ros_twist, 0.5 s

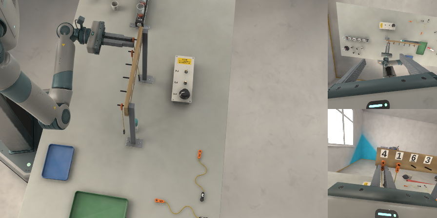R 526 -26 312, 96 -27 0, -27 -96 0, 11. L 521 44 764, 0 0 -100, 0 -100 0, 128. Base. Camera 464 -933 1652, 10 41 -91, 99 -14 5

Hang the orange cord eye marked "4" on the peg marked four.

right_twist: {linear: {x: 0.003, y: -0.001, z: 0.000}, angular: {x: 0.00, y: 0.00, z: 0.00}}
right_gripper: {position: 0.000}
left_twist: {linear: {x: 0.000, y: 0.000, z: 0.000}, angular: {x: 0.00, y: 0.00, z: 0.00}}
left_gripper: {position: 0.128}
cmd_vel: {linear: {x: 0.000, y: 0.000}, angular: {z: 0.000}}
